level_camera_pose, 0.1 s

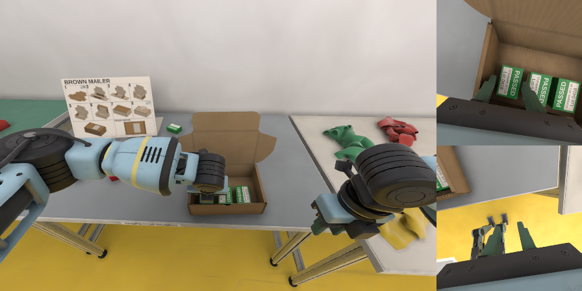R 254 387 136, 0 100 0, 100 0 0, 35. L -40 466 283, -10 94 34, 99 11 1, 55. Base. Head 0 42. Camera 518, 0 67 74, 100 0 0
R563597284500600500600500500035 L490617321490594534599511501055 B500500500 E500500

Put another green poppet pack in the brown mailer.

L488607319490594533599511501055
